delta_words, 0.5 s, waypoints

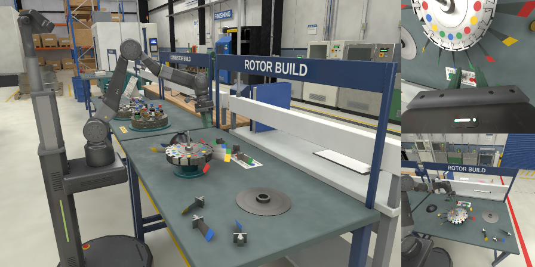R 24 402 1435, 15 97 -20, -54 25 80, 30. Base. Camera 593, -1 29 96, 100 3 0

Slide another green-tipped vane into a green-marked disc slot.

R right 51 down 15 away 135 cw 52 B500500500
